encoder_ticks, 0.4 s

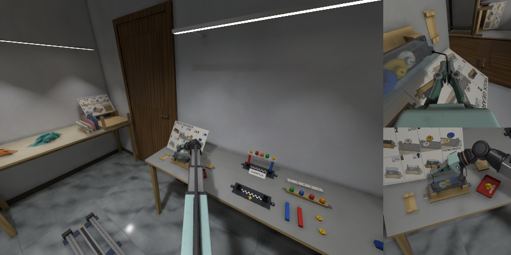R joints 59 90 160 160 54 -54 22, 651 -703 133, 86 -16 -48, 47 -7 88, 2. Torso joints 506. Camera 5 93 771, 49 -77 -40, -84 -54 0
2717,3076,160,160,2660,1429,2301,2,506

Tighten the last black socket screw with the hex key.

2697,3076,148,148,2589,1523,2405,0,506
